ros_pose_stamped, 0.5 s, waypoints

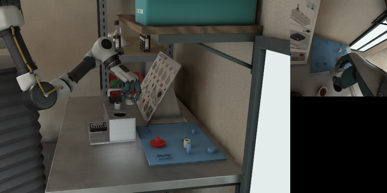R 380 -407 156, 1 -1 -100, 30 -95 1, 29, tips 15 24 124, 24 69 126, 5 67 125, -10 43 56, -22 42 51. Base. Camera -421 -1267 517, 69 67 -29, 70 -72 0
pose: {position: {x: 0.3805, y: -0.4070, z: 0.1562}, orientation: {x: 0.988, y: 0.154, z: 0.003, w: 0.004}}
gripper: {position: 0.0286}
thumb: {thumb_x: 0.0150, thumb_y: 0.0242, thumb_z: 0.1244}
index: {index_x: 0.0244, index_y: 0.0689, index_z: 0.1257}
middle: {middle_x: 0.0055, middle_y: 0.0667, middle_z: 0.1250}
ring: {ring_x: -0.0100, ring_y: 0.0427, ring_z: 0.0559}
little: {little_x: -0.0219, little_y: 0.0417, little_z: 0.0506}
base: {forward: 0.0000, left: 0.0000, turn_left: 0.000}

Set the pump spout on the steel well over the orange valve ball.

pose: {position: {x: 0.3702, y: -0.3446, z: 0.1622}, orientation: {x: 0.990, y: 0.144, z: 0.002, w: -0.001}}
gripper: {position: 0.0144}
thumb: {thumb_x: 0.0182, thumb_y: 0.0469, thumb_z: 0.1175}
index: {index_x: 0.0217, index_y: 0.0560, index_z: 0.1226}
middle: {middle_x: 0.0055, middle_y: 0.0586, middle_z: 0.1220}
ring: {ring_x: -0.0101, ring_y: 0.0430, ring_z: 0.0558}
little: {little_x: -0.0215, little_y: 0.0417, little_z: 0.0505}
base: {forward: 0.0001, left: 0.0002, turn_left: 0.000}
